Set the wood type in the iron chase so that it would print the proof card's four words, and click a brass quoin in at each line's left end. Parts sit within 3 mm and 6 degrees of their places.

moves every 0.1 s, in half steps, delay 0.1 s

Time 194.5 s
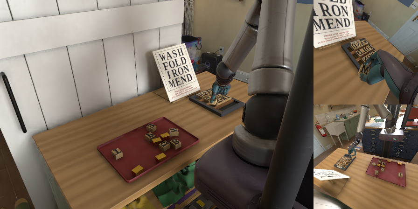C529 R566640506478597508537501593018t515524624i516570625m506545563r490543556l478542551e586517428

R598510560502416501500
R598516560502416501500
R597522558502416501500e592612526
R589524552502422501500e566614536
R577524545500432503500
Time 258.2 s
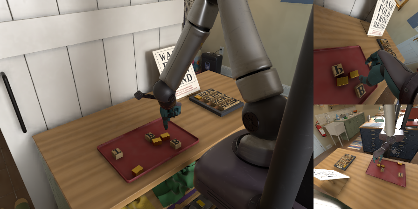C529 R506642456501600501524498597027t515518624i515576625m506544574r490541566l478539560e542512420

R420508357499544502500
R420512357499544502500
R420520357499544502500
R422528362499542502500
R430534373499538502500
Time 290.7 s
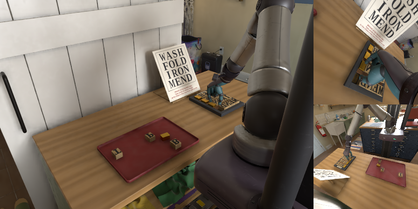C529 R570649515510599492443513581026t515520624i515578626m507544574r490541566l479539560e589529439

R488516511
R495520503
R497520500503500503500
R500514497
hold
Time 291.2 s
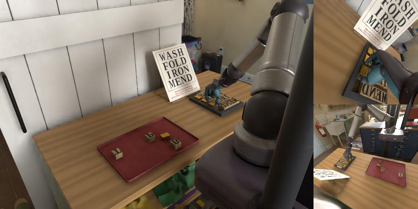C529 R567652518503600502442500582024t515520624i515573625m507544574r490541566l479539560e599535439

hold
hold
Rt500504500i500497500
hold
Ri500496500
Rt500504500i500501500
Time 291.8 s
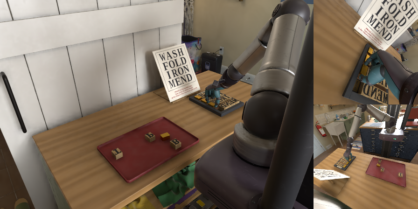C529 R567653518502600503442499581022t515521624i515571625m507544574r490541566l479539560e600536439

Rt500502500i500498500
R500502497t501509498i501492498m500500498r500500499l500501498
Rt501515497i502485497m500500497r500500497l500500497
Rt501516496i502484496m500500497l501500497
Rt501516496i502484496m500500497r500500497l501500497
Rt502517496i502484496m500500497r500500497
Rm500500497l500500498
Rm500500497r500500497l500500498
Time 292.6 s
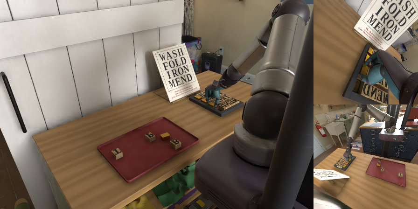C529 R567653518503600503442499581018t515524624i515569625m507544570r490541561l479539555e600536439

R500500497
R500496497m500500497r500501497l500501498
hold
Rm500500497l500501498
Rr500501498l500501499
hold
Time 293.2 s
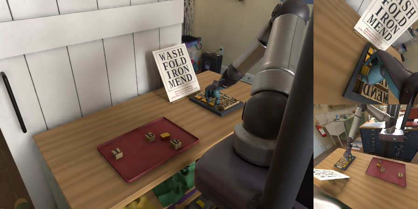C529 R567653518502600503442499581018t515524624i515569625m507544564r490541557l479540552e600536439

R500496497m500501499r499501499l500501499
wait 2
R500498497t501508498i501492498
Rt500499500i500499500m500499500r501500500
Rt500498500i500502500
R500494497t500497500i500503500
R500488497
R500478497t500499500
R500466497m500500502r500499502l500499501
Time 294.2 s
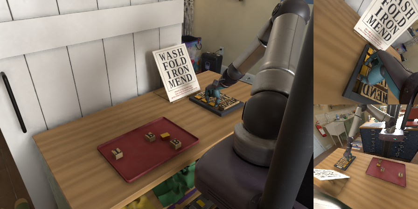C529 R567652518502600503442499581023t515520624i515573625m507544563r491542556l478542551e600536439

R497458495500498500500t500499500m500500506r500497503l500499504
R482458478500486500500i500501500m500500507r499499505l501498506
R459464456500472500500m499500506r499499504
R429466426499452502500m499500505r500500503l500500502e502472476
R406468403499436502500t500498500i500502500m500500504r500500502l500500502
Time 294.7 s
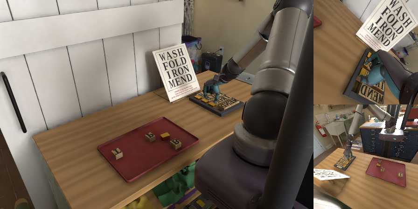C529 R563645514502600503435499576024t515520624i515574625m506544571r490540561l479539556e599530435

R390474387497426500500m500500502r500500502l500499502
R384484382497422500500m500500501r500500502l501499503
R383494381497420500500m500500501r500500502
R381500380497420500500r500500502
R382506378497420500500
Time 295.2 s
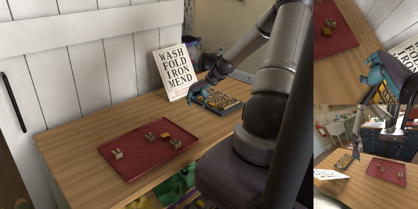C529 R543641494501600502408500539026t515518624i515576625m506544574r490540564l479539559e598526432

R384510380497420500500r500500501
R386520381497422500500
R387528385497424500500
R397534395497430500500e432530545
R410536408497440500500e432530542
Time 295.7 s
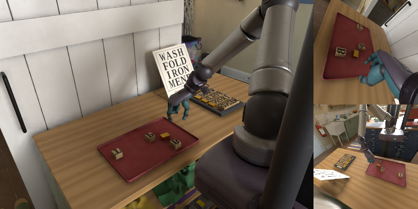C529 R517645468500600501402500479027t515518624i515576625m506544574r490540566l479539560e590528437

R432530429497454500500
R452522448499468502500
R474514469499480502500
R487506484
hold
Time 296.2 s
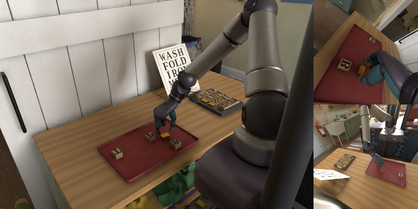C529 R505651456500600500412500453027t515518624i515576625m506544574r490540566l479539560e579533444

R500500497500500500500
hold
R501498498
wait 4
R503500500
hold
hold
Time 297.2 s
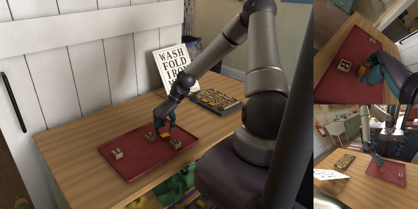C529 R505651456500600500412500452027t515518624i515576625m506544574r490540566l479539560e579533444

hold
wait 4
R500508500500502500500
R500516500500504500500
R500522500
R500520500t501504500i500496500
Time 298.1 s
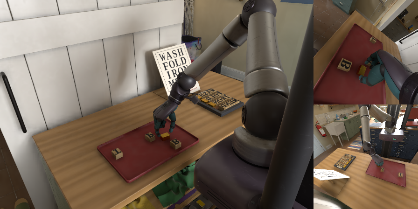C529 R505652456500600499412500453027t515518624i515576625m506544574r490540566l479539560e579534445

R501516498
R500510497t500504500i500496500
Rt500504500i500496500
Ri500496500
R501500498t500498500i500496500
R501498498t500503499m500500499
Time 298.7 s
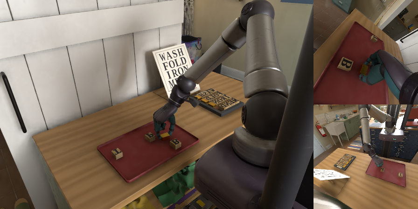C529 R504655456500600500411500454020t515522624i515571625m506544574r490540566l479539560e579537446

R501490498t501510498i501492498m500500497r500501498l500500498
R501476498t501516497i501488497r500500497
R501456498t501514498m500500497r500500497l501500497
R501442498t501514498i502487497m500500497r500500497l501501497
R501452498t501514497i502486497m500500497r500500497
Rm500500497r500500497l500500498
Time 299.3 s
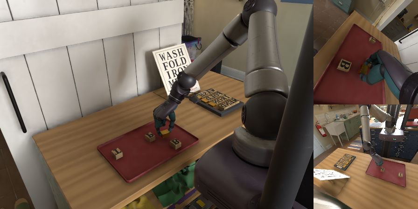C529 R505651456500600500411500454018t515523624i515569625m506544571r490540563l479539557e579533444

Rm500500497r500500497l500500498
hold
Rm500500497r500501497l500501498
hold
R512492507500508500500
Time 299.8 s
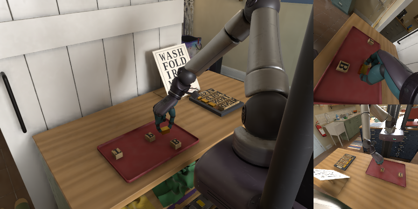C529 R505646456500600500411500454018t515524624i515570625m506544566r491540558l479540553e579530442

R534484522501520498500m500501498r499501499l500501499
R564474545503538500500
R593466566502554501500
R615466584502566501500r500502499l500501499
R627472591502574501500
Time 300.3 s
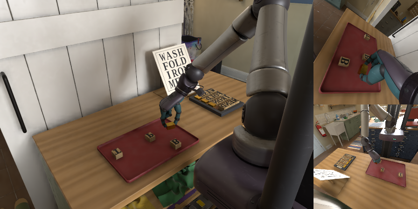C529 R511644460500600500406500466018t515524624i515570625m506545563r490542557l478541552e586527438

R630482593503576500500
R632490595501578498500e551484459
R633496596501578498500e542490467
R633500596503578500500e536496475
R633508596503578500500
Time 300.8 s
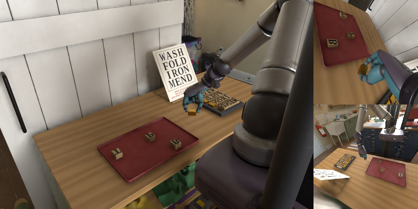C529 R539639482500600501403500522018t515524624i515570625m506545563r490543556l478542551e599523428

R632516595503578500500
R624524588501572498500
R612528578501564498500
R590528563501552498500
R567522547503540497500
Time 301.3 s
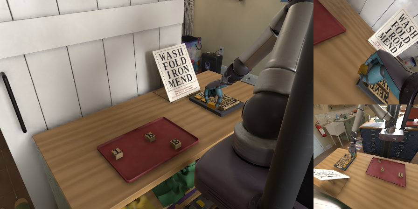C529 R565643501501600501427500568018t515524624i515570625m506545563r490543556l478542551e605526428

R543516530501526498500
R521508515501514498500
hold
hold
hold
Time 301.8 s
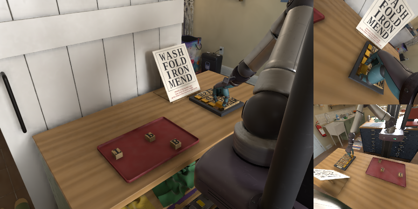C529 R574647508502600501441500581018t515524624i515570625m506545563r490543556l478542551e605529430

hold
hold
hold
R498496496
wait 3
R500498497
hold
hold
R501506496509500505500
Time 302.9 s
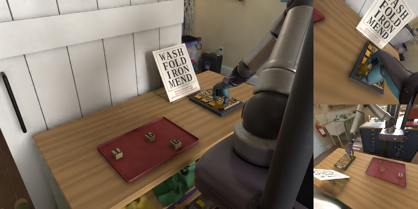C529 R574646507502600501442500581018t515524624i515570625m506545563r490543556l478542551e605528430

R502512494516498508500
R505516494518498510500
R505514497516500508500
R506512499
R506508502
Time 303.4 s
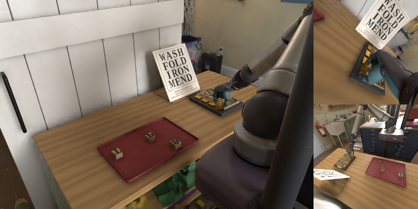C529 R575649507498600510441491580018t515524624i515570625m506545563r490543556l478542551e618536426

R504506501
R503508500
R503506497
R502504494
R499504494494500495500
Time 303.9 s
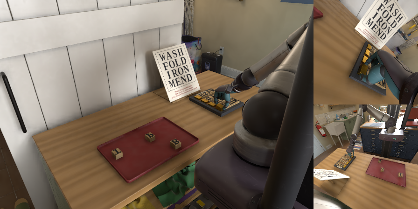C529 R575651508497599512442489580018t515524624i515570625m506545563r490543556l478542551e622540425

R496506499486500491500
R495508503486500489500t500512497
R495510503488500490500t500509498i501489497
Rt500503499i500496499
Rt500499500i500502500
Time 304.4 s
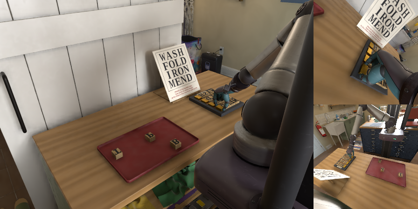C529 R575653508501600506441496581018t515524624i515570626m506545563r490543556l478542551e612535430

Rt500498500i500504500
Rt500497500i500504500
hold
hold
hold
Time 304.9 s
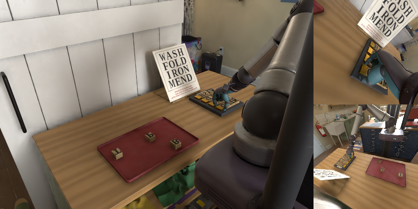C529 R575653508503600503441499581023t515521624i515573625m506545563r490543556l478542551e610534431

R500494497
R500490497i500503501
R500482497i500503501
R501476496498500499500i500503500
R504478488491500495500m500500501
R511482480483500489500i500499499m500499505r500499502l500500503
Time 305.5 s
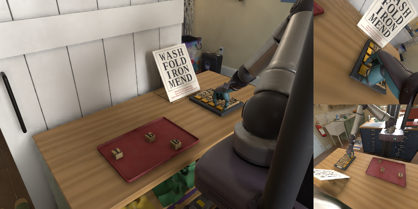C529 R575651508503600503441499581025t515520624i515575626m506545563r490543556l478542551e609532431

R516486477477502484500i500498500m500498507r500498506l501498505
R516488477477502481500m500499507r500498504l501497506
R512496482483502486500m500500506r500498506l500499503
R507506488r500499505l500500502
R505514494m500500503l500500502
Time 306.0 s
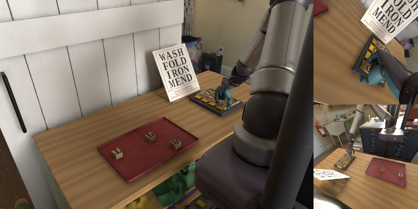C529 R578649504512599490442515580024t515520624i515574626m506543571r490541561l478540557e593525433

R503518497l501499503
R500520497r500500501l500500501
R501526496l500500501
R502528494
R504528493i499504501
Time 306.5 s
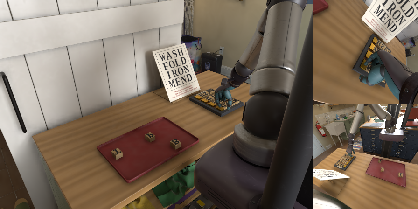C529 R578650504513599490443516580022t515520624i515571625m507543574r490540566l478539559e593526434

R505518491
R505506491i499507502
R505494491i499508502
R504484495e478486495
R497488503505498504500i499506501e508496494
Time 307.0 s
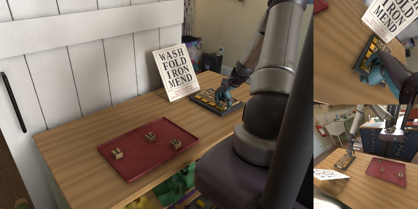C529 R578650503512599490442516580023t515520624i515572625m507543574r490540566l478539559e593525434

R489494514515498510500i500503500
R483502517523498516500i500498499
R484508520525500517500i500496499
R489512514518500512500i500497500
R494518508511500509500
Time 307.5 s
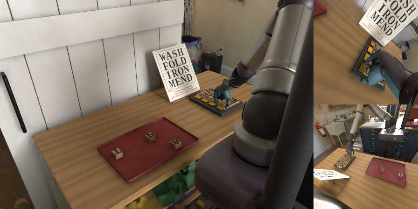C529 R576649506507600497441507581025t515520624i515576625m507543574r490540566l478539559e602528432

R496520502
R500518500
hold
R500506497
hold
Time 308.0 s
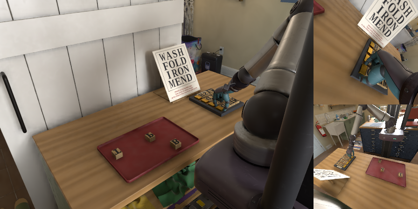C529 R575653508502600503441499581023t515520624i515573626m507543574r490540566l478539559e610534431

Rt500504501i500495500
hold
Rt500504500
Ri501494499
Rt501510498i502488498m500500498r500500498l501500498
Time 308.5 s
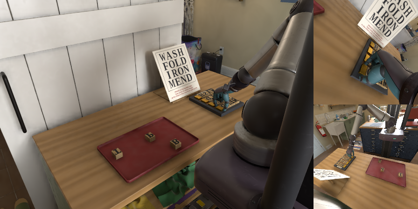C529 R575653508502600503441499581021t514521625i515572626m507543574r490540566l478539559e610534432

Rt502516496i503482495m500500497r500500497
Rt502516496i503481495m500500497l501500497
Rt501517496i502481495m500500497r500500497
Rm500500497r500500497l501500498
R498498496m500500497r500500497l501500498
R500496497t502516496m500500497r500500497l500500498
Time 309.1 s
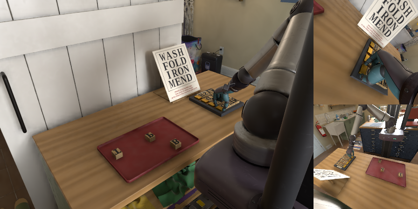C529 R575653508502600504441498581017t515524624i515569626m507543570r490540562l479539556e610534432

hold
Rm500500497r500501497l500500498
hold
Rt502515496i503482495m500500497l500501498
hold
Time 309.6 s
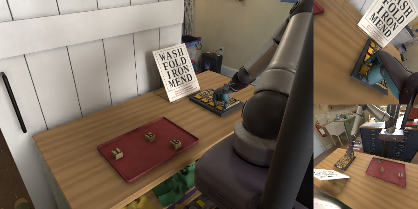C529 R575653508502600503441499581017t515524624i515569626m507543565r491541557l479540552e610534432

Ri502483496m500501498r499501499
Rt501516496i502482495l500501499
Ri502481495m500501499r500501499
Rr500502499l500501499
Rt502515496i503482495
Rt501508499i502491498r499500500
R501498496t501500500i501500500r500499500
Rt500498500i500502500l500500501
Rt500496500i500504500r500499500
R500492497
R500484497t500499500
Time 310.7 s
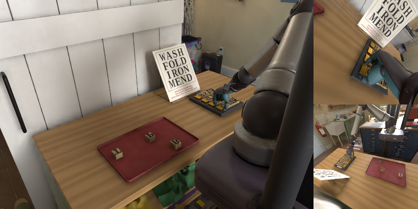C529 R575653508502600503441498581021t515522624i515572626m507545562r490542556l478542551e610534431

R498472499
R498460499i499501500m500499503r500500502l500499501
R506450502500506500500t500499500i500501500m500499506r500501504l501498504
R520442514500520500500t500499500m500500507r500499504l501499504
R540432527497538500500i500500499m500500506r500499503l501500502
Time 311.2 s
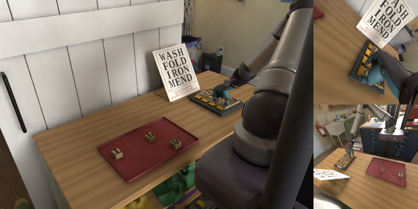C529 R575648508502600504441498581023t515520624i515575626m507544565r490541558l478541553e607530429

R560420544497556500500m500500506r500498504l501498503
R574416555499568502500t500488500i500511500l501498503
R582424561500576503500t500478500i500522500r500500502l500499504
R580444560500574503500i500519500r500500502l500500502
R574464555500568503500
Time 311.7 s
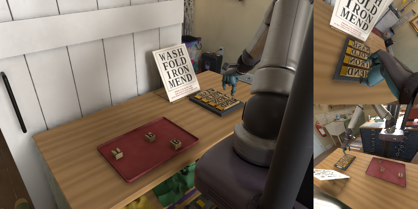C529 R585635515502600501470500595033t515514624i515581626m507544574r490539563l479538558e592519428

R561482545499556502500r500500502
R546492532500542500500
R529496521500528500500r500501501
R515498510
hold
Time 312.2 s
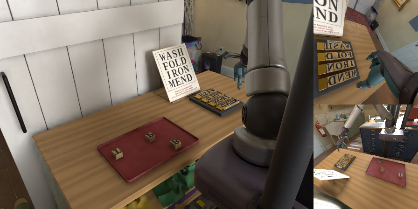C529 R599629526500600500513500599057t515498624i515596625m507544574r490540566l479538559e575520434

hold
hold
hold
hold
hold
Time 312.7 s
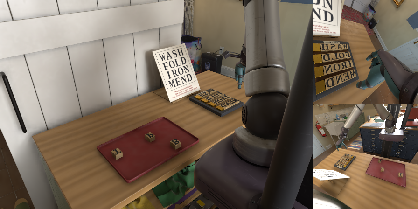C529 R599629526500600500515500599057t515498624i515596625m507544574r490540566l479538559e574521435

hold
hold
hold
hold
hold
